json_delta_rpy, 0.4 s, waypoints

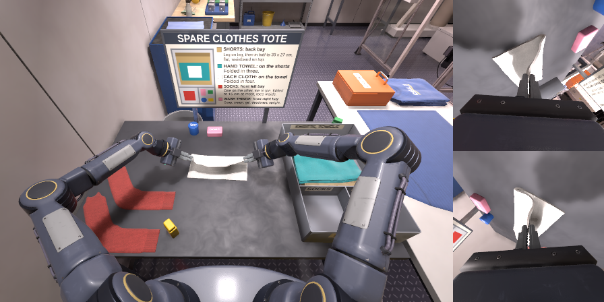R 609 -90 90, 27 63 -73, -85 -20 -49, 4. L 617 167 90, 24 -65 -73, 83 -25 50, 3. Base. Head 0 49. Camera 52 1 784, 66 0 -75, 0 -100 0

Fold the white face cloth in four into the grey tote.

{"right": {"position": {"x": -19.0, "y": 2.3, "z": -22.2}, "rotation": {"roll": -6.5, "pitch": -8.2, "yaw": 4.6}, "grip": 0.05}, "left": {"position": {"x": -16.1, "y": 1.0, "z": -22.2}, "rotation": {"roll": 6.5, "pitch": -8.2, "yaw": -5.9}, "grip": 0.00}, "head": {"pan": 0.1, "tilt": -0.1}}
